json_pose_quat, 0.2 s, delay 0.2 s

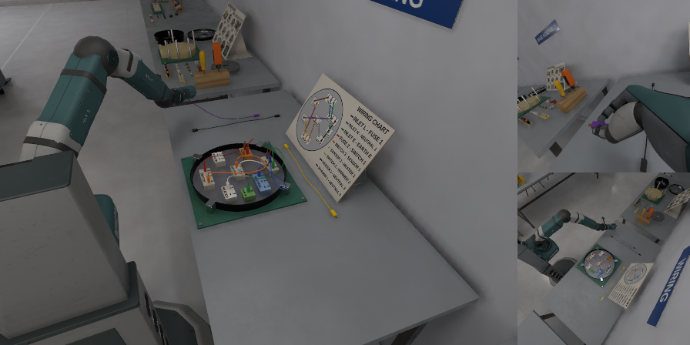R 717 -401 160, 85 11 -52, 13 -99 1, 1, tips 15 36 124, 16 59 126, 7 45 63. Base. Camera -561 -259 766, 71 -28 -65, -36 -93 0
{"arm": {"position": [0.717, -0.401, 0.160], "rotation": [0.029, -0.869, -0.057, -0.491], "gripper": 0.001, "thumb": [0.015, 0.036, 0.124], "index": [0.016, 0.059, 0.126], "middle": [0.007, 0.045, 0.063]}, "base": [0.000, 0.000, 0.000]}

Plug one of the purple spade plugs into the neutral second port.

{"arm": {"position": [0.683, -0.439, 0.265], "rotation": [0.017, -0.886, -0.036, -0.461], "gripper": 0.000, "thumb": [0.016, 0.046, 0.121], "index": [0.017, 0.049, 0.123], "middle": [0.007, 0.045, 0.062]}}
